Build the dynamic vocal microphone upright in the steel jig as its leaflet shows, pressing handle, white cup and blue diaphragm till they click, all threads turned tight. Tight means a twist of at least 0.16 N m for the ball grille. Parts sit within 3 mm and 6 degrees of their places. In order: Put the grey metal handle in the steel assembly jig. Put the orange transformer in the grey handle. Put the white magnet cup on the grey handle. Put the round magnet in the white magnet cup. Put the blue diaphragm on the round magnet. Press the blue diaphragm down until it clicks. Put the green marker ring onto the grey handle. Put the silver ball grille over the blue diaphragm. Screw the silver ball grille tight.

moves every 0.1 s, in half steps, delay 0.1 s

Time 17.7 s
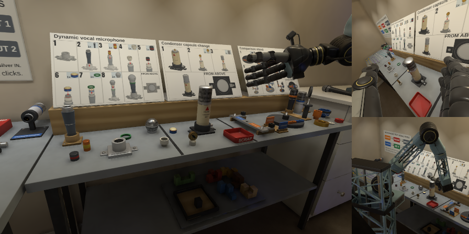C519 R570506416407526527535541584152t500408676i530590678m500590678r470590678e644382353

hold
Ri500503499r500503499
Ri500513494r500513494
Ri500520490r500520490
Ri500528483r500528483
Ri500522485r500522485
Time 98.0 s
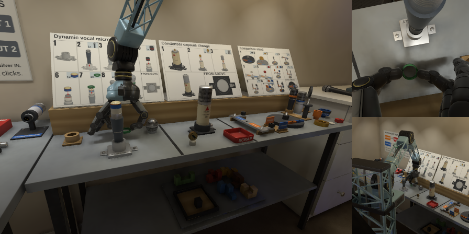C519 R455563398503598479401500485031t500470658i530606670m500525660r470608670e518415361

Ri500493504r500501499
R501494497500502500500
R502478493500506500500
R501456487500510500500
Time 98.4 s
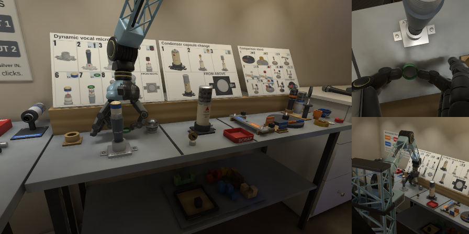C519 R456562398503598478401500486031t500470658i530599675m500525660r470603673e518415361

R502432478500514500500i500498501
R503420471500518500500
R504408466500520500500
R505404464500522500500
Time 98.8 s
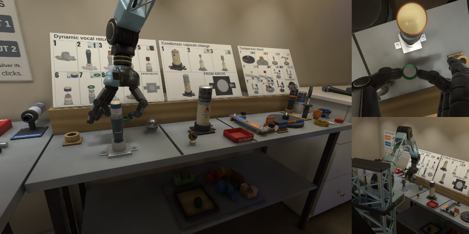C519 R456548393500598479400500497031t500470658i530597676m500525660r470603674e522404355

R504404462499522498500
R505412457497522499500
R504434445497520499500
R504460438497518499500
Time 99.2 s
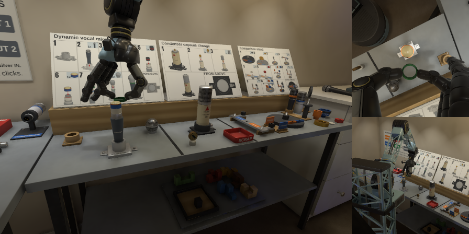C519 R457529385497598479401499513031t500470658i530597676m500525660r470603674e529389345

R503486443499514498500
R502500461500510500500
R501504480
hold
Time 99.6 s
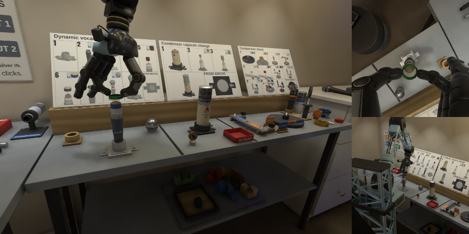C519 R457526374495598479403500522031t500470658i530597676m500525660r470603674e531383337

hold
hold
hold
R500504500
R499510498
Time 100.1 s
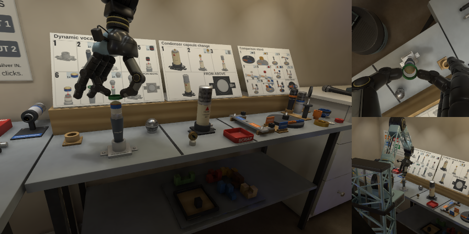C519 R457526374495598479403500522031t500470658i530597676m500525660r470603674e531383337

R499512498
R499510498
R502510499
R502510499
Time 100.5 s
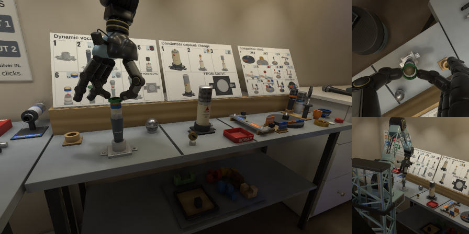C519 R457528374495598479402500522031t500470658i530597676m500525660r470603674e531384338

R500512500
R500512500
R500512500e490506497
R500510500
